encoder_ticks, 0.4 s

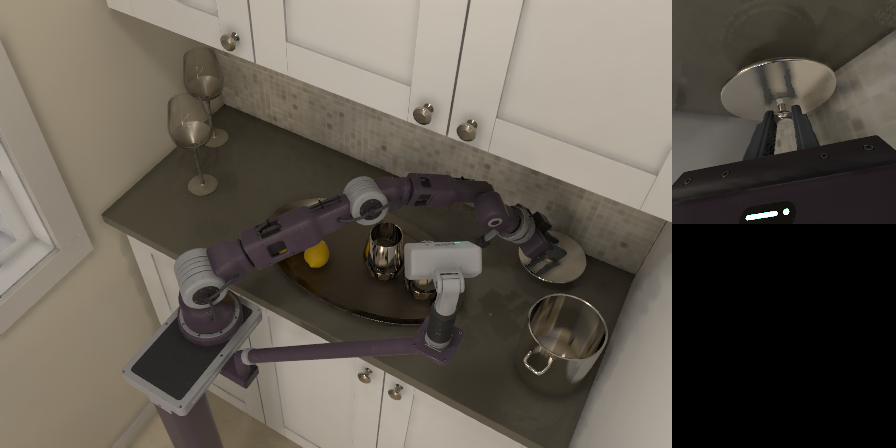R joints 37 71 -18 36 25 29 -10, 638 -530 988, 53 -49 -69, 68 74 0, 23. Camera -377 -590 2116, 56 34 -76, 52 -85 0
2466,2853,1845,2454,2328,2376,1937,23

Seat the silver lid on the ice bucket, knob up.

2466,2740,1834,2557,2334,2396,1920,0
